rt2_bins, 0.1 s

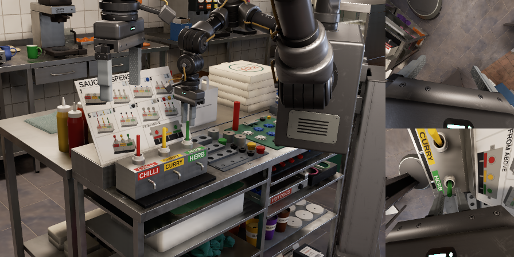R 486 -236 204, 1 1 -100, 87 -49 0, 28. L 388 501 523, 0 0 -100, 0 100 0, 110. Base. Camera 23 1252 746, 27 -90 -34, -95 -30 3

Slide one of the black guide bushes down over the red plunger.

0 120 117 130 128 128 119 189 128 128 128 128 128 128 0 128 128 128
